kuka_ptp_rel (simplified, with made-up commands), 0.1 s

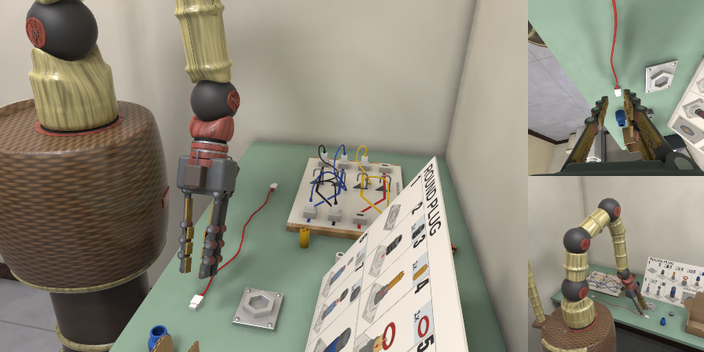R joints 26 12 44 116 -90 27 174, 328 -289 65, -9 -47 -88, 93 -35 10, 32. Torso joints 252. Camera 468 -887 531, -4 89 -45, 100 4 0

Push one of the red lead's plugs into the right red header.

PTP_REL {A1 -0.76, A2 -1.40, A3 3.60, A4 -2.49, A5 0.56, A6 1.65, A7 -0.04}
